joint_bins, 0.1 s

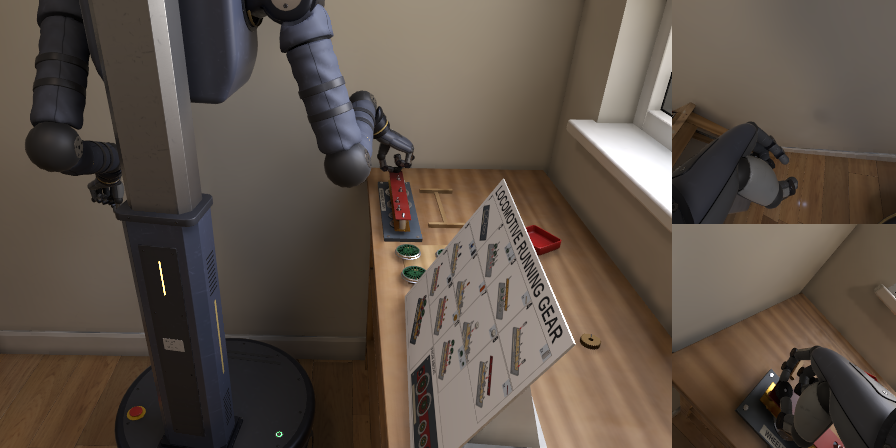R joints -16 21 5 114 -13 -86 70, 370 -421 811, 0 0 -100, 38 -92 0, 7, tips 12 33 107, 24 64 109, 6 45 70, -10 41 62, -21 40 56. L joints -46 -8 11 114 -27 -39 50, 204 317 706, 0 0 -100, -70 -72 0, 10, tips 15 -29 124, 15 -64 126, 6 -44 74, -10 -40 66, -22 -39 59. Torso joints 781. Base. Camera -1017 -492 1418, 86 14 -49, 17 -99 1

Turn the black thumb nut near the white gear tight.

128 128 128 128 128 128 128 0 129 128 128 128 128 128 128 128 128 128 128 128 128 128 128 128 128 128 128 128 128 128 27 128 128 128 128 128 128 128 128 128 128 128 128 128 128 128 128 128 128 128
